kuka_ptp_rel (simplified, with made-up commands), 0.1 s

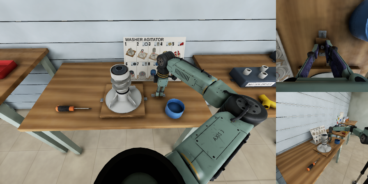R joints 61 89 -92 97 89 -87 -58, 743 -119 33, 0 0 -100, -100 -6 0, 20. Torso joints 602. Base. Head 2 49. Camera 234 2 609, 66 2 -75, 3 -100 0

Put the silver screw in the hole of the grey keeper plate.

PTP_REL {A1 -0.17, A2 0.14, A3 -0.18, A4 0.09, A5 -0.26, A6 -0.10, A7 0.28}
GRIP(7.2)
